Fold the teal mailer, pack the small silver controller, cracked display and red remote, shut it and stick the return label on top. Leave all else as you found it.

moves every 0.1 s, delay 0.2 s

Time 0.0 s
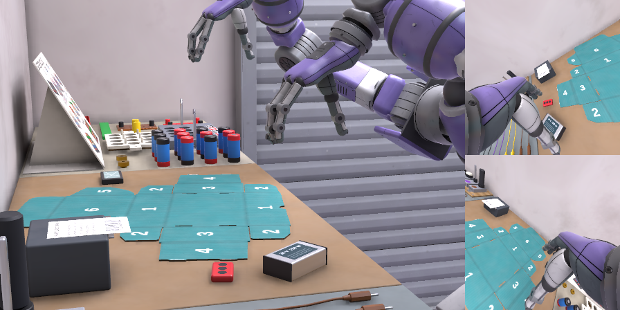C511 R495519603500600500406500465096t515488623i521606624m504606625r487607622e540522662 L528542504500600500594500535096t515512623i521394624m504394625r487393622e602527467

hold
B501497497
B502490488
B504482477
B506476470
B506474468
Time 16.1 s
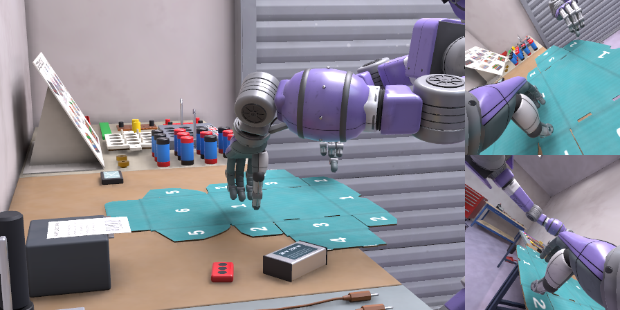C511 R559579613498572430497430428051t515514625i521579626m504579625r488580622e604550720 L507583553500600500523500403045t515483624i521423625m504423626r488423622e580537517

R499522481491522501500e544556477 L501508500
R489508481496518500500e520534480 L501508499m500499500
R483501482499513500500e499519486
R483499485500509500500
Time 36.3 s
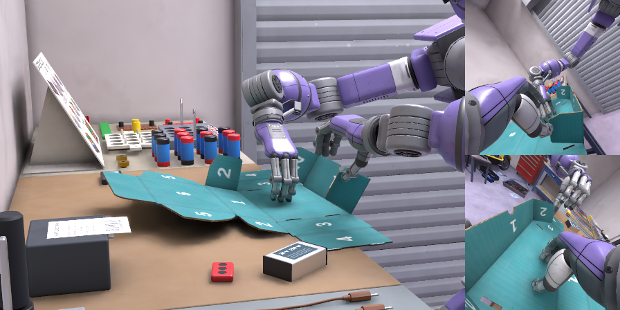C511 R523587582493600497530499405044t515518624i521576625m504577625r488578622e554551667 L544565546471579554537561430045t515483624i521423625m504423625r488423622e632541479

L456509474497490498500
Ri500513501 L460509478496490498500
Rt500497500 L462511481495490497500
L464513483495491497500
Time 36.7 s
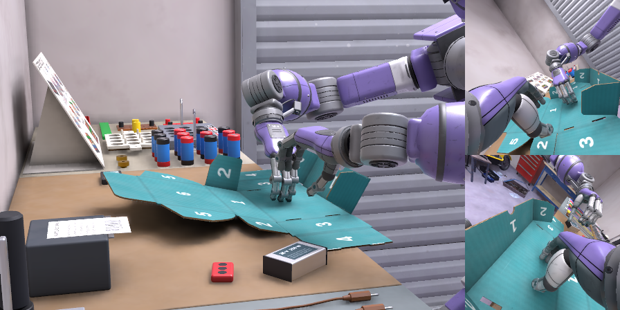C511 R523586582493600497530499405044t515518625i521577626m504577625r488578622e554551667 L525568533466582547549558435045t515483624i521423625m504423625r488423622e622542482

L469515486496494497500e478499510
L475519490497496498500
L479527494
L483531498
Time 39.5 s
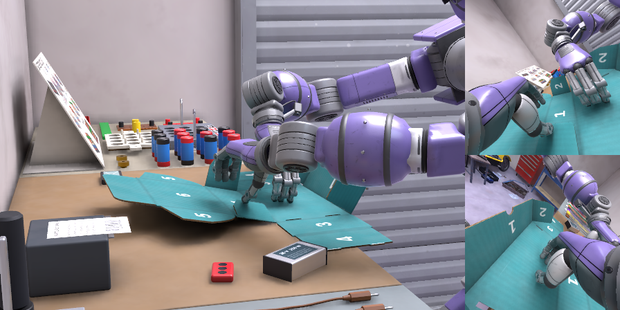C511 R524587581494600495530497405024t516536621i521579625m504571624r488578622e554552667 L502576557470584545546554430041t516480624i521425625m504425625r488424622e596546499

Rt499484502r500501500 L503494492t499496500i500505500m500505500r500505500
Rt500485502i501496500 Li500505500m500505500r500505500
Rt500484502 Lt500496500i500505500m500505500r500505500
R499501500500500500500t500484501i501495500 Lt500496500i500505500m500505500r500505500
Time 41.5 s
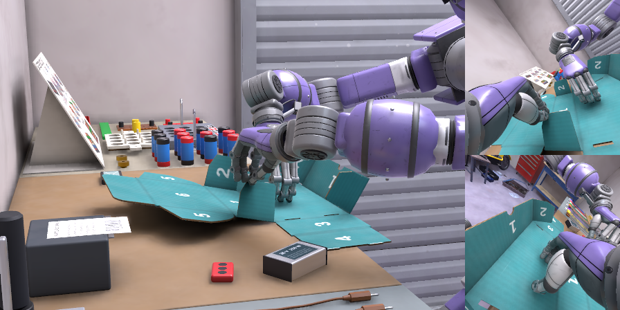C511 R523587582493600497530499405048t514515624i521579625m504577625r488578622e554552667 L508569546471585544546553429000t515457624i521450625m504450625r488449622e602543493

L504517497469511483500t501495498e471467523
Rt503505500i500494500 L505521497472510484500t502495498i499509497
Ri500493500 L506522497482506488500t502494497i499510496
L505519497492503493500t502492497i499511496m501507497
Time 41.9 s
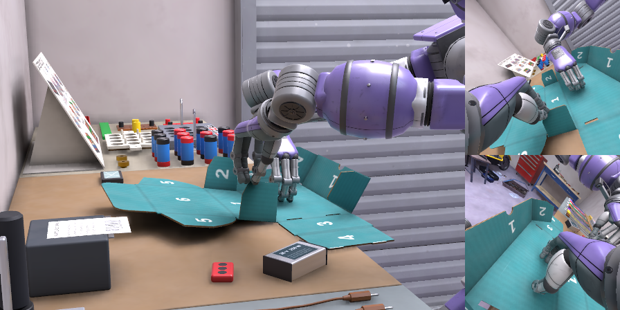C511 R524587583493600497530499405048t514515624i522579625m504577625r488578622e554552667 L509569543489598516542519411000t514455623i521447626m503445627r488452622e593530498

Ri499494500 Lt503491497
Rt501504501i498495500 Lt502498500i500506498m500501499
hold
Ri498495500 Lt502498499i501505498
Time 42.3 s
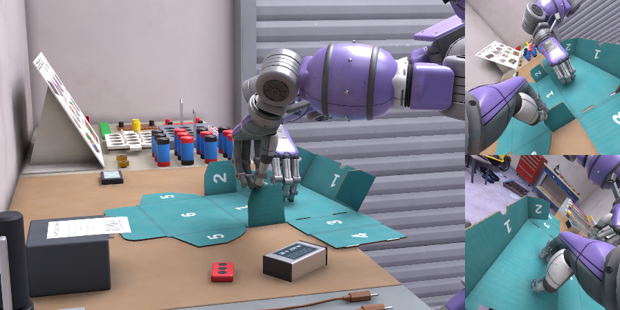C511 R524587583494600497531499405045t516516624i523577625m504577625r488578622e554552667 L511570542498600502539502408000t514456624i520449626m503451625r488453622e589526503

L509515500498501499500t501498499
Ri499496500 L517512503497501500500
Rt499502500 L524511505498501501500t501498499i500504499
L526511507498501502500
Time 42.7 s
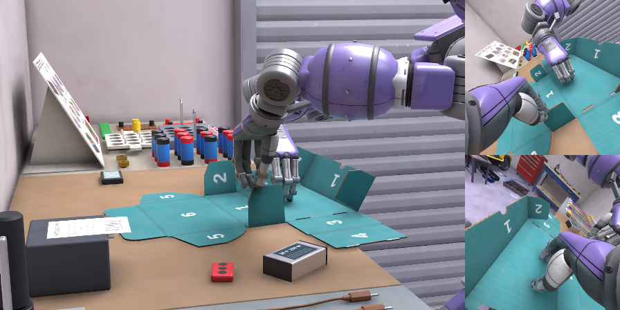C511 R524586583493600497530499405043t517518625i521575625m504577625r488578622e554551667 L512571542497600500539501408000t514458624i522449626m504452624r488453622e592526500

Ri499499500 L527515507498501501500
Rt497501500i499501500 L526518507498501501500e519501484
Rt496500500 L525522506499501501500i499505498e518502486
Rt495498500i499503500 L525525506499501501500
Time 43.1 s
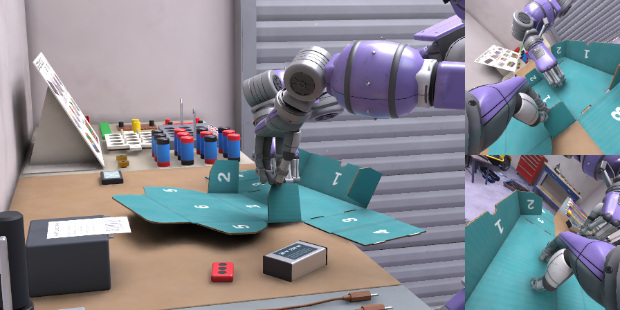C511 R524587583494600497530500405040t519520624i521573625m504577625r488578622e554552667 L521570545490600498539502408000t514458624i522448626m504453623r488453622e600525492

Rt494496501i499503501 L522527505499501500500
Rt494495501 L515527503499502500500
Rt494494501i499502501 L509528501499503499500i500507498
Rt496492501 L505529500499504498500
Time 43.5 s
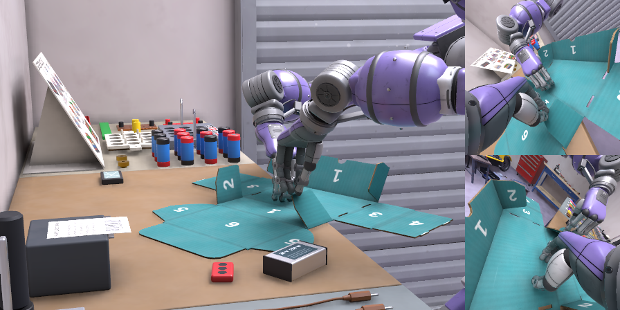C511 R524587582494600497530499405039t517522624i521575625m504577625r488578622e554551667 L529576547486599497539502408000t515458623i521447626m504451625r488453622e606526489

Rt496491501 L503526499t500498500
Rt498490501 L502520499t500490497i498515495m501503499
Rt499489501i500498500 L503519497
Rt500488501 L503519496498501498500t501491497
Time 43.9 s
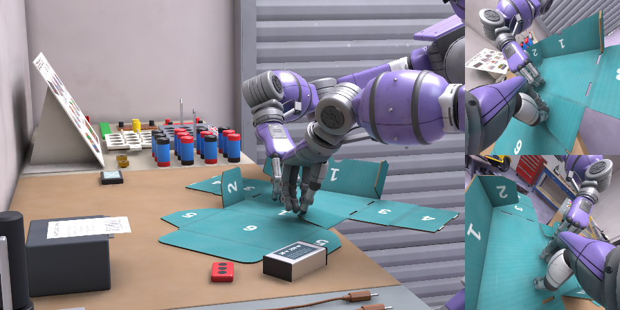C511 R524587582494600496530498405041t513522624i520578626m504577625r488578622e554552667 L531584549485599497536503407000t515457624i522446627m504451625r488453622e606531488

Rt500487501i501498500 Lt503484493i499516494m500505497
Rt501487501i501498500 Lt503481492i499518493m500506497
Rt501486501i501498500
R496514505502502500500t501485501 L498518496
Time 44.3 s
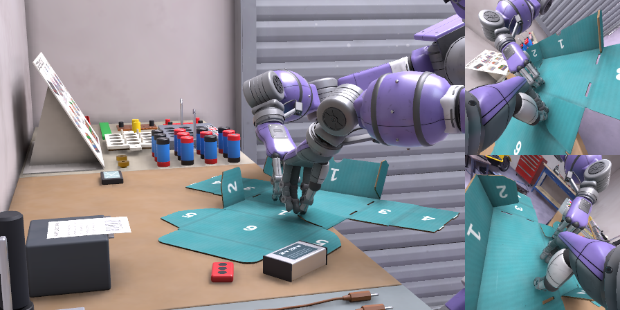C511 R524587582493600496530498405041t513521624i520578626m504577625r488578622e554552667 L531585549484599497535503406000t514456623i520447626m504451625r488453622e606531488

R495514506502506499500t501484501i501497500 L492518497
R494514507501509499500t502485500 L486517498
R492515508501511499500t503487500 L481516499e487502509
R493515508502510499500t504489500 L481516500
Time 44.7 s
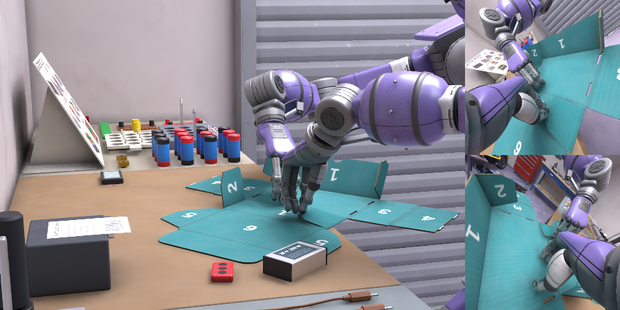C511 R524587583493600497525499403046t512517624i521579626m504577625r488578622e555552669 L530585549486599497535502406000t515455623i521448626m504453624r488453622e604531490

R494514508502510499500t505492501i499495500 L481515501t501494498i499507497m501500500r500496500
R494514507502511499500t505496501 L481515502
R494514507502511499500t506499501 L481515503r500497500
R495514508502511499500t507501501i499495500 L482511505t502492497i499507497m500501499
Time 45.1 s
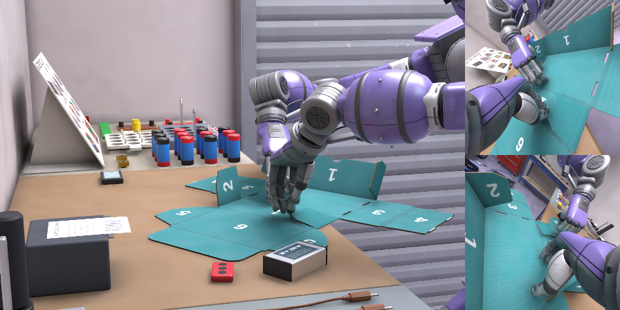C511 R522587584493600498510498401054t512508624i522578625m504577625r488578622e556552672 L523584549486599496535501406000t515455623i522448626m504452625r488451622e599531494

R496515508501511500500t507501500 L484507505t502494499i499503499m500500499
R496515507501511499500t507501500 L484507505t502494498
R497515507501511499500t507501500i499496499 L483507506t502493498
R497515507501512499500t507501500i498496499e505501509 L483507506t502489496i499506497m500501499
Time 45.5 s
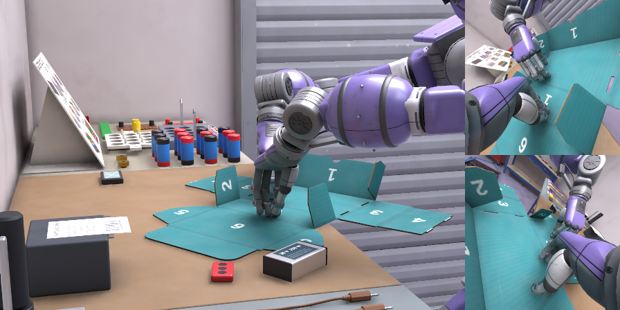C511 R521587586492600499495499400049t513512625i522577626m504577625r488578622e557552675 L517587551487599496535501406000t514457624i521451625m504452624r488449622e594532498

R497514507501512499500t507501500 L484507507t502487495i499507497m500502499
R498514506501511499500t507500501i499498500 L484507507t502488495i499506497
R498514506501511499500i499499500 L485507508t503490497i499505498
R498514506500512499500i500500501 L484507508
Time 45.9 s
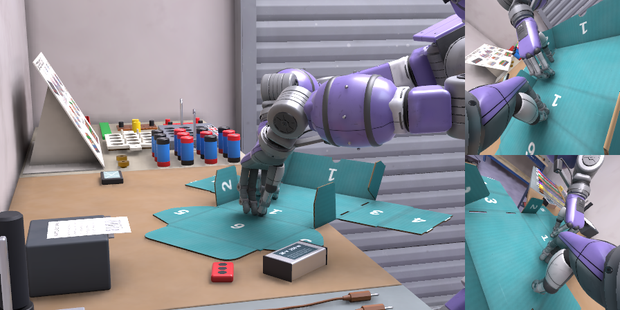C511 R520587587492600501479499402044t515516624i520574625m504577625r488578622e557551677 L511587553487599496535501406000t513457624i521451625m504451624r488449622e589533504

R499514505500513499500 L484507509
R499514504500513499500i500501500 L485507510t503489496
R499514504500512499500t506498501i500502500 L486507509
R499514504500508499500 L490507507
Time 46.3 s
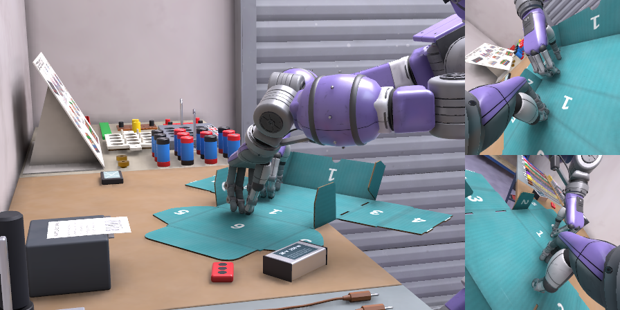C511 R520587589493600502464499407043t515517624i521574625m504577625r488578622e558552678 L505587556487599496535501406000t514457624i521451625m504452624r488449622e585533508

hold
R500514502t506497501i500502501
Lt503488496
Rt505496501i500502501
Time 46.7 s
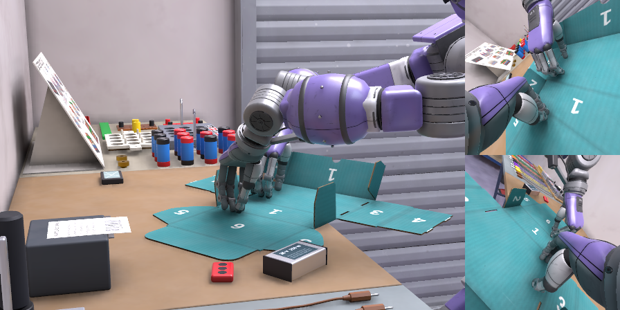C511 R519587589493600502454499411043t516517624i521575625m504577625r488578622e558552678 L502587559486599496535501406000t513457624i521451625m504452624r488449622e582534513

Ri500503500 L500497500499498498500t503492497i500499500m500498500r500497500
L503481499496494496500t502506500i500490501m500489501r499487501e500479497
Rt504497501i500504500 L509467496496491496500t501521501i501479501m499479502r500482501e506471489
L518464492500489496500t501526501i501478499m499475502r500480500e514472480
L526465488503488497500i500482499m500484500r501488499e525476470
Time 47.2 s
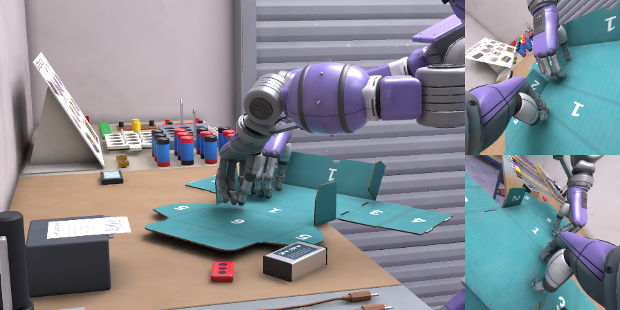C511 R519587589494600503454499411044t517517624i521576625m504577625r488578622e558552678 L504579558491599491542495409005t515462624i521443626m504442625r487438623e583527510

Rt503496501 L534469484503487499500m501492499r500492499
Rt502496501 L539477483504486499500
L540485483504485498500
Rt502496501 L543493482504482497500
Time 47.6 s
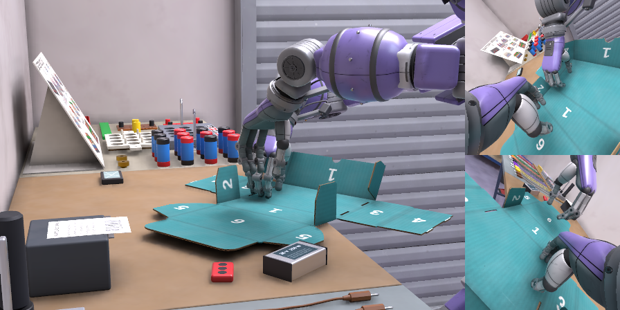C511 R519587589494600503454500411045t516517625i521577625m504577625r488578622e558552678 L519565552495600494559498419042t515481624i521425625m504425625r488425622e597518496

L544498483505480496500
Rt501496501 L536507487504483497500e538499479
L524518490502488498500e524503488
L512525495501493498500e511508494
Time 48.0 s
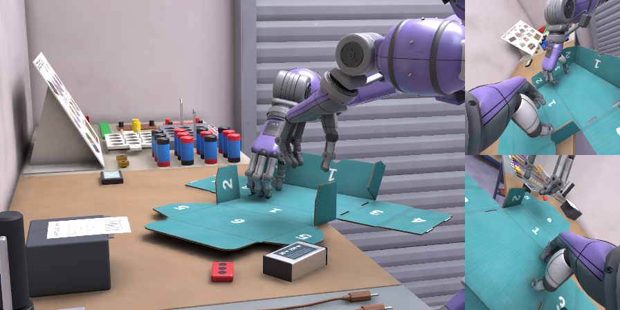C511 R519587589494600503454500411045t516517625i521577625m504577625r488578622e558552678 L538564545499600499579501439043t515482624i521425625m504425625r487424622e615516484

Ri501502501 L504527498e503509497
Rt501496500 L499520499
L498509500
Rt500496500i501502500
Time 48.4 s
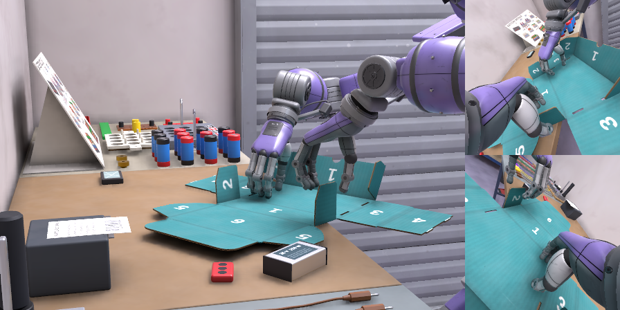C511 R519586589494600503454499411045t516517625i521577626m504577625r488578622e558552678 L542574543500600500583500444043t515482624i521425625m504425625r487424622e618519482

L499501500
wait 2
L497502498t500496500i500503500m500503500r500503500
Rt499496500 L496504496t500494500i500505500m500505500r500505500
R500512502 L495505495i500505500m500505500r500505500
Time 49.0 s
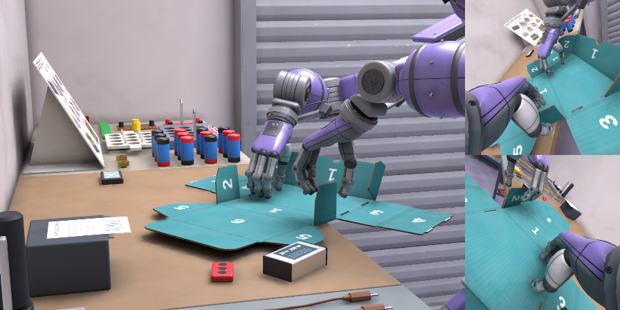C511 R519587589493600502453499412045t516517624i521577625m504577625r488578622e558552678 L541575543500600500583500444042t515481624i521425625m504425625r487425622e618520482

R500510502t499497501 L495504494t500496500i500505500m500505500r500505500
R501505502 Lt500496500i500505500m500505500r500505500
R502500503t498497501 L499501499i500505500m500505500r500505500
R508498507497495499500i500501500 L499501500t500496500i500505500m500505500r500505500
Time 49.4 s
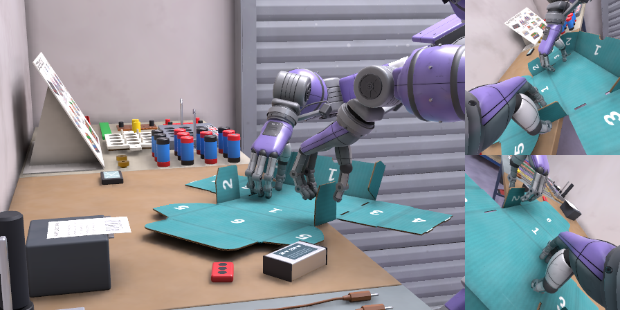C511 R520587589494600502453499412045t516517624i521578625m504577625r488578622e558552679 L540576541500600500583500444029t515475624i521432625m504432625r487431622e618521482

R516496511493490499500i500499500 Lt500496500i500505500m500505500r500505500
R520497513490488499500t500502500i499498500 Lt500496500i500505500m500505500r500505500
R520498513491488499500 Lt500496500i500505500m500505500r500505500
R517500512493489500500 Lt500496500i500505500m500505500r500505500
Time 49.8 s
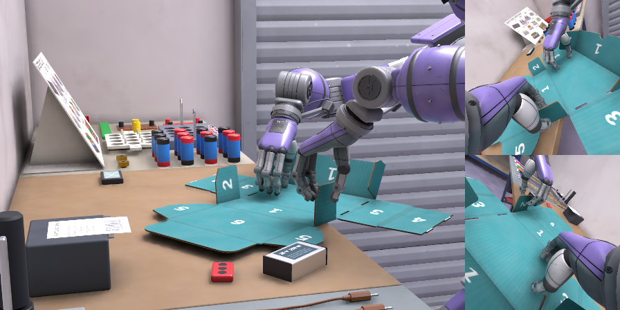C511 R524585592495600495462493408049t514514625i521578626m504577625r488578622e561553684 L540576541500600500583500444020t515471624i521437625m504437625r487437622e618521482

R514500509495491501500 Lt500496500i500505500m500505500r500505500
R511501507496493500500 Lt500496500i500506500m500505500r500505500
R507502505497495500500 Lt500496500i500506500m500505500r500505500
R504502503499497500500t501501499 Lt499495500i500506500m500505500r500505500
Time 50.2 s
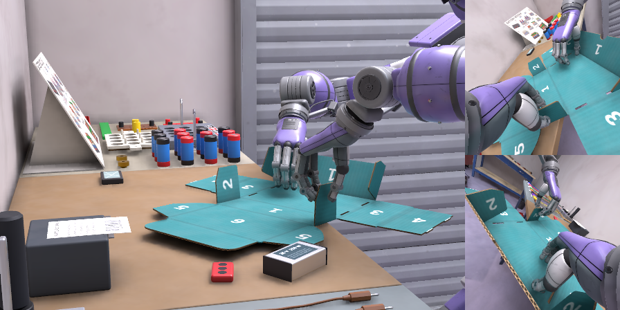C511 R532585597496599485477484404046t515516625i521577626m504577625r488578622e568553693 L540576541500600500583500444009t515467624i521443626m504443625r487443622e618521482

Lt499495500m500504500r500504500
Lt500499499i500502499m500501499r500504500
Rt501499500 Lt501491497i500505498m500502498r500502499
Lt502483493i499509496m500504497r501504498
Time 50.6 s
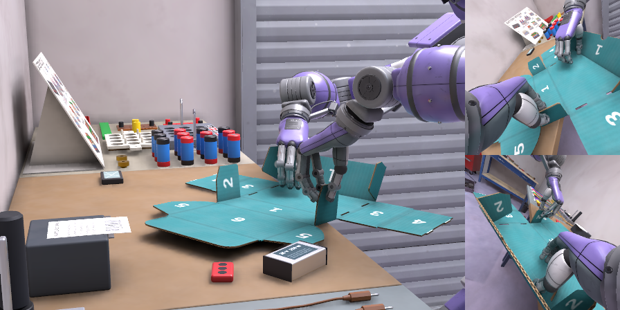C511 R533585598497598483480482404044t515518624i521577626m504577625r488578622e569553695 L540576541500600500583500444001t515464625i521449626m504447626r487448622e618521482

Lt503477490i499509495m500505497r501504498
Rt501498500 L501500500t503478491i499508496r501503499
Rt501498501 L502500500t503477491i499509496m500506498r500502499
hold
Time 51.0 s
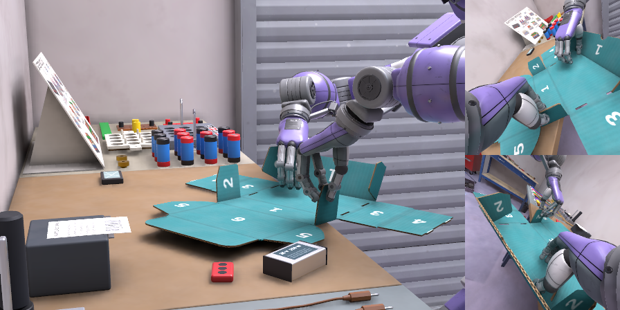C511 R533585598497598483480483404044t515517624i521577626m504577625r488578622e569553695 L540576541500600500583500444000t515463624i521452625m504449624r488449622e618521482

Lm501505498
Rt501498500
hold
R501501500 L497500499500502500500
R502500499500498500500 L492500499500505500500
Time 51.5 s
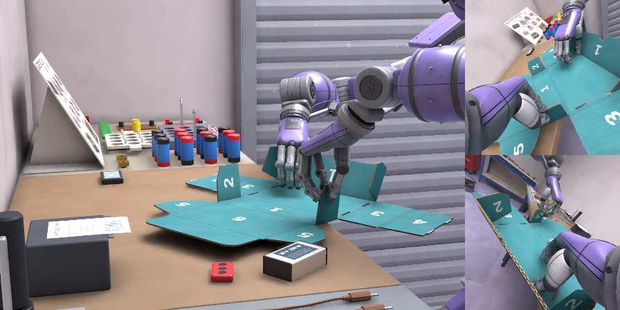C511 R533585598497598483480483404044t515517624i521577626m504577625r488578622e569553695 L540576541500600500583500444000t515464624i520452625m504449625r487449621e619521482

R504500498500497500500 L486500499500508500500
R505500498500497500500 L481500499500510500500
R506500498500497500500 L478500500500512500500
R505500498500496500500 L477501501500512500500
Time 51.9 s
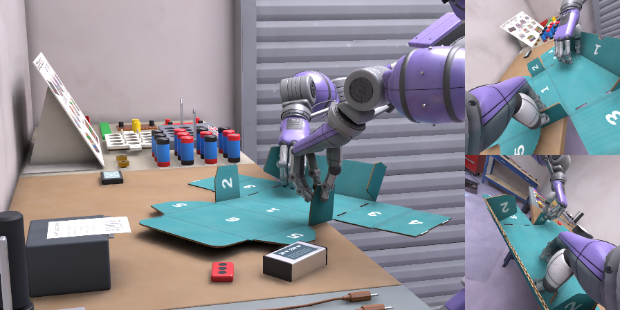C511 R535585597497598483484483403045t516516624i521577626m504577625r488578622e569553695 L534576540500600500576500434000t515463624i520452625m505449625r487449621e614522484

R506500497500496500500e498498500 L477500501500512501500e478502513
R506500497499496500500 L478500502499512501500
R505500497499496500500t500499500 L478500503499513501500
R505501496500497500500 L478500504500513500500
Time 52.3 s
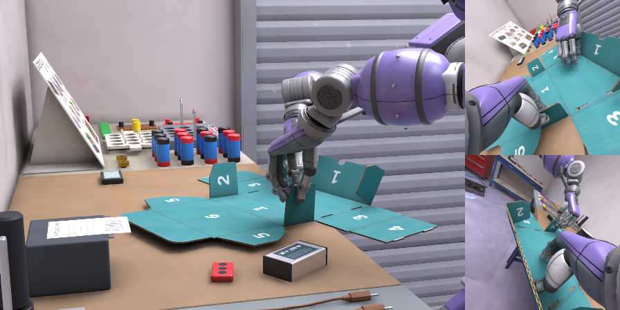C511 R537585596498598482490482402046t516516624i521577626m504577625r488578622e568553695 L525576541500600500562500422000t515463624i520452625m505449625r487450621e604523490

R505501495500497500500 L478500504500512500500
R505500495500496499500t500500501 L479500505500512500500
R506500494500496499500 L479500506500513500500
R505500493500496500500 L478500507500513501500
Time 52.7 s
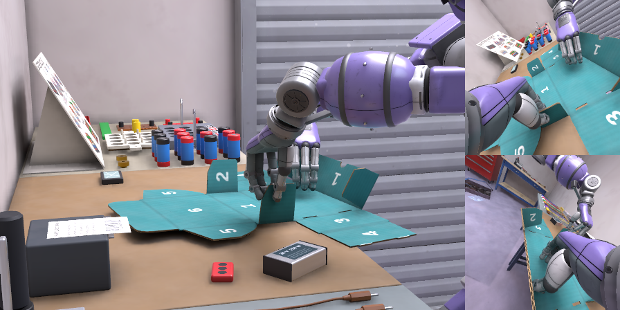C511 R540585594500598482495482402046t515516624i521577626m504577625r488578622e567554693 L515576543501600500546500411000t515463624i520452625m505450625r487450621e593526499

R504501494500496500500 L480501507499512501500
R503501495500497500500t500501499 L484500506499509500500
R503501496 L490500504500506500500
L496500502
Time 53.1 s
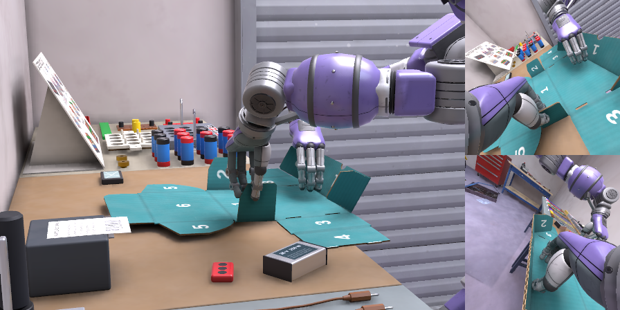C511 R542585591501598483501483402046t514516625i521577626m504577625r488578622e566554691 L507576546500600500529500404000t515463624i520452625m505450625r487450621e582528512

Rt501500500
R500500500
hold
hold
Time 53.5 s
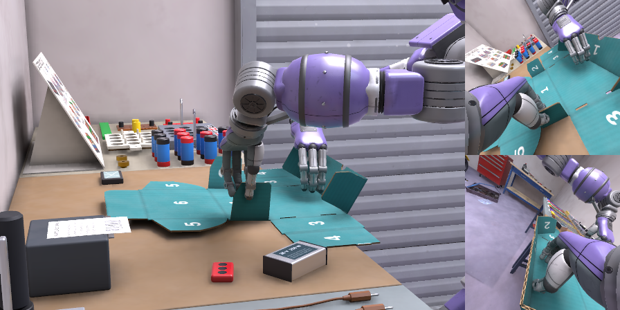C511 R542585591500598483501483402045t515517624i521577626m504577625r488578622e566555690 L506576546500600500527500404000t515463624i520452625m505450625r487450621e581528514

Rt501500500
R501500501
hold
Lt504477491i500508496m500505497
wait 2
R488496496501499501500
R476493492503497502500t501499500
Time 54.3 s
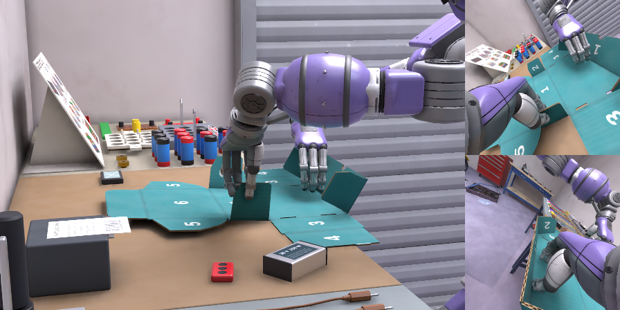C511 R542585591500598482501482402045t515517624i521577626m504577625r488578622e566555691 L506576546500600500527500404000t515463624i521452625m504450624r487450621e581528514

R468496489507492503500
R466502489511488505500t499500500
R474506491510489506500t499500500
R484508495507492504500
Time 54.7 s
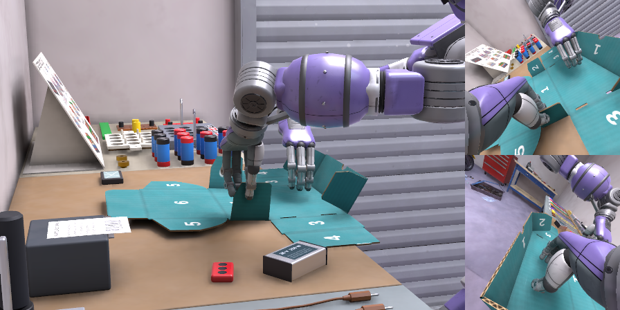C511 R531584588498599490510490401045t516516624i521577626m504577625r488578622e558552678 L506576546500600500527500404000t515463624i521452625m504450624r487450621e581528514

R492512498503496502500
R497514500
R500513501501500501500
hold
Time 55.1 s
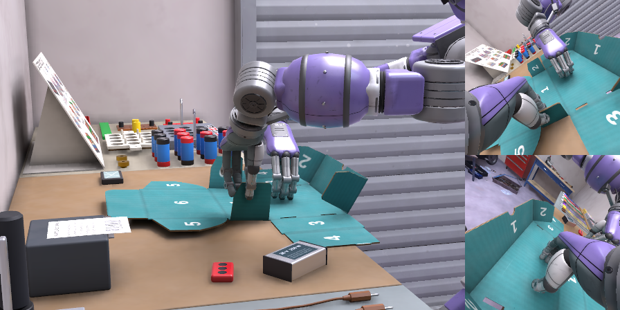C511 R525587586494600498520499402046t515516624i521576625m504577625r488578622e556552673 L506576546500600500527500404000t515463624i521452625m504450624r487450621e581528514

R499514501 Li499507497
Rt500502500
Ri500502500 L500501499
L507497499500499501500
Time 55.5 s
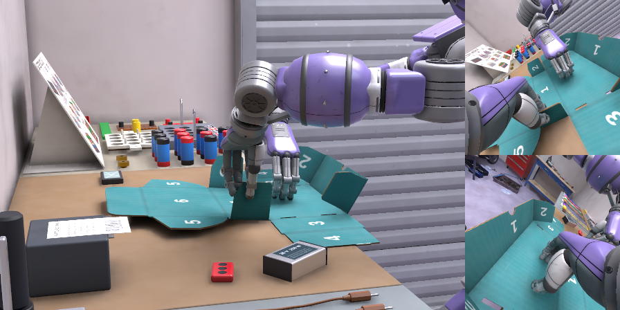C511 R525587586493600498521499402046t515515624i521576625m504577625r488578622e556552672 L506576546500600500527500404000t515463624i521452625m504450624r487450621e581528514

Rt499503500 L515494499499498502500e517492474
Rt499503501 L521494499499499502500e520491472
Ri500502501e502502503 L523496501500499502500
L523498503500499503500
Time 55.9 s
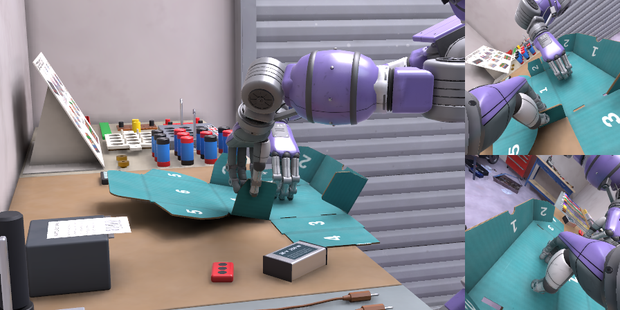C511 R525587586493600498521500402046t516516624i521576625m504577625r488578622e556552672 L510574546497600499528500404000t515464624i521452625m504450624r487449621e587526505

Rt498503500 L523500504500500503500
Ri499501501 L523505504500500502500
L522509504500500501500
Rt497502500i499500501 L522513504499500502500t507476490
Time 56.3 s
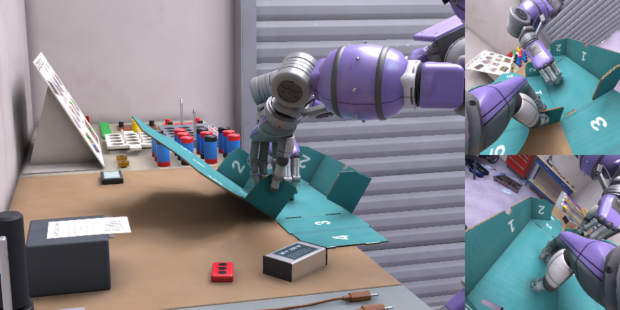C511 R525587586493600498521500402045t517517625i522577625m504577625r488578622e555551673 L519573547491600498529501404000t514464624i521452625m504450624r487449621e594525498

R499514501t496502500i499500501 L521518504499500502500
L515522502500500501500
L508525500500501499500e504506497
Ri499501500 L503527499500502498500
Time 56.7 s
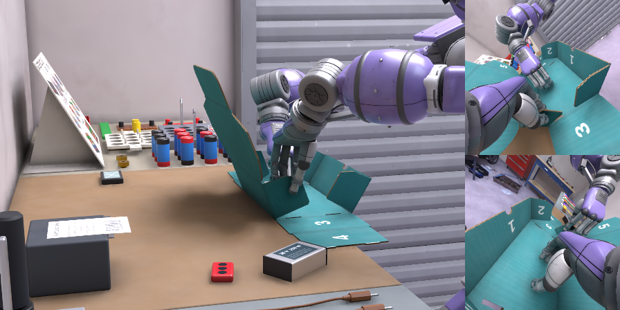C511 R525586586493600498521499402045t516516625i521577626m504577625r488578622e555551673 L528577550486599497528501404000t513463624i521452625m504450624r487448622e603527491

Rt497503500 L499529498500502499500
L498529498t502478492i499511495
L499526498
L499520498
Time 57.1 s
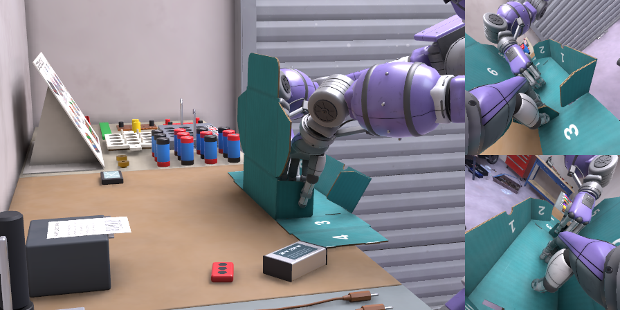C511 R525587586493600498520499402045t515517625i520577626m504577625r488578622e556551673 L530583550485599497526501403000t516463624i521451625m504450624r487449621e603529491

Ri501500500
hold
hold
R497495514500497501500t497500499i500502500m500503500r500502500
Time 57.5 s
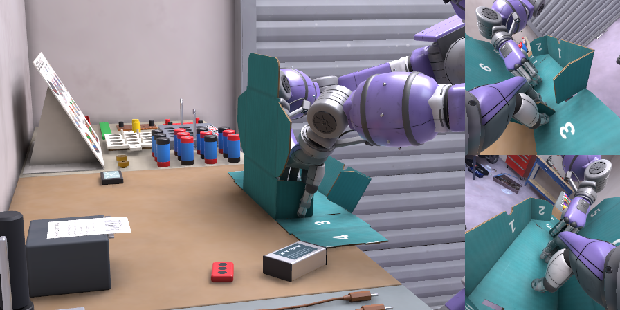C511 R525587586493600498520500402045t515517625i521577625m504577625r488578622e555551673 L530586550485599497526501403000t514463624i523452625m504450623r487449621e603530491

R498475526499495502500t497499499
R503454521498497504500t500497500r500502500
R510448511498499504500t502497500
R517454506496502500500
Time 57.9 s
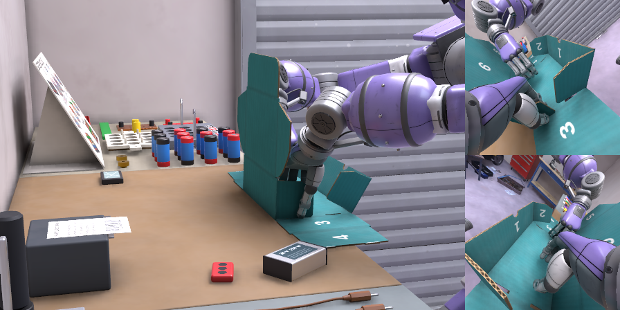C511 R526576593489599497525499403048t513516624i521579625m504579625r488579622e556547679 L530586550485599497526501403000t514464624i524452625m504450623r487449621e603530491

R525464507492506495500e509489523
R537475512485512489500e523499539
R546485516479516486500e539508553
R545505516480513490500e549510555
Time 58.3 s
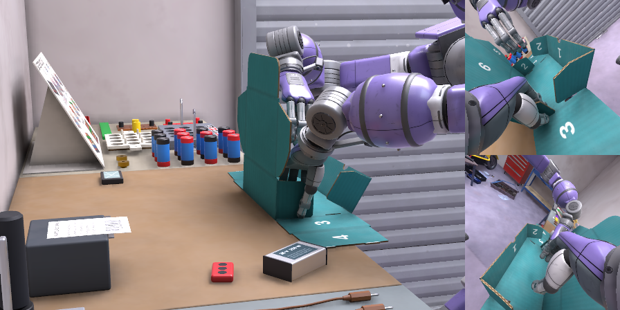C511 R535560596492599488518489402050t514515624i521579625m504580625r488580622e558542685 L530586550485599498526501403000t514463624i524452625m504450623r487449621e603530491

R540522513483510496500e551504548
R521538507487507498500
R501547503491505499500
R494531500
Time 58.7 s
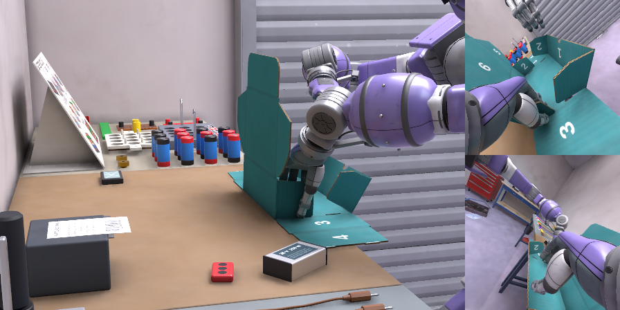C511 R554567602498591460496460409050t515515624i521579625m504580625r488580622e581545710 L530586550485599497526501403000t514463624i524452625m504450624r487449621e603531491

R497511500499500500500
hold
hold
hold
